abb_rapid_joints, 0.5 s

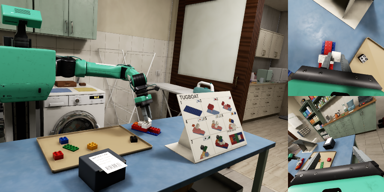R joints 40 65 -38 136 36 -44 -116, 569 -209 228, 83 48 -27, 39 -86 -33, 110. L joints 78 76 -79 102 -110 76 51, 601 516 93, 34 14 -93, 39 -92 0, 31. Torso joints 588. Base. Camera 1438 -189 431, -77 61 -20, 61 79 8
T_ROB_R: MoveAbsJ [40.4,65.2,-38.2,135.6,35.8,-43.5,-116.1], vmax, fine, tool0;
T_ROB_R: g_MoveTo 110.0;
T_ROB_L: MoveAbsJ [78.1,75.7,-78.8,102.4,-109.6,76.1,51.2], vmax, fine, tool0;
T_ROB_L: g_MoveTo 30.6;
Set_torso [587.8];
Set_base [0.0,0.0,0.0];

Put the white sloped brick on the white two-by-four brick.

T_ROB_L: MoveAbsJ [76.1,77.8,-78.7,99.6,-109.6,73.6,49.9], vmax, fine, tool0;
T_ROB_L: g_MoveTo 0.0;
Set_base [-0.1,0.0,0.0];
